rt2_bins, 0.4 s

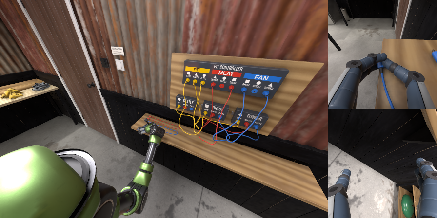R 383 -244 738, 85 -24 -47, 23 -63 74, 126, tips 0 -75 146, 12 74 147, -12 74 147. L 594 511 874, -7 89 -46, 99 3 -10, 0, tips 0 8 142, 12 0 143, -12 -13 147. Base. Head 27 34. Camera 110 41 1515, 73 38 -57, 46 -89 0

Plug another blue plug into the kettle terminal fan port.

0 128 128 128 128 128 128 0 128 128 128 128 128 128 128 128 128 128 128 128 128 128 128 255 128 127 128 128 130 127 128 132 124 128 128 128 128 128
